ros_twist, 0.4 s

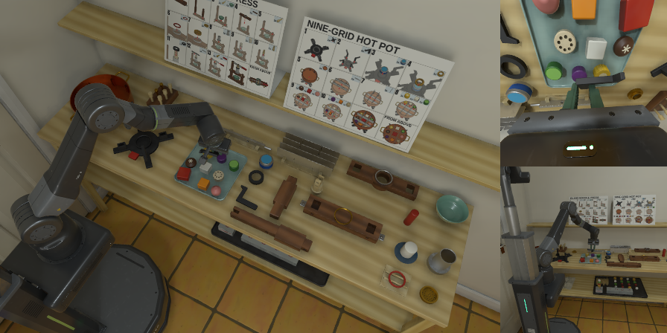R 608 -311 96, 27 13 -95, -15 98 9, 19. Base. Camera -99 -805 1336, 48 24 -85, 45 -89 0

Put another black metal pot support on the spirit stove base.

twist: {linear: {x: -0.029, y: 0.290, z: 0.017}, angular: {x: -0.01, y: 0.52, z: 0.60}}
gripper: {position: 0.000}
cmd_vel: {linear: {x: 0.000, y: 0.000}, angular: {z: 0.000}}
